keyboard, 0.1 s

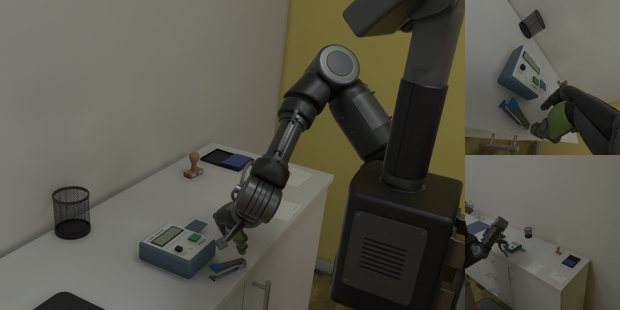R 44 552 869, 25 93 26, -56 -8 82, 21, tips 16 25 114, 18 75 113, 6 50 71, -12 46 64, -26 44 59. Camera 1425, 3 38 93, 100 -7 0

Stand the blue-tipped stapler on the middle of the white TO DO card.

> a1 f3 s1 x4 thumb 0 2 -1 index 1 -2 0
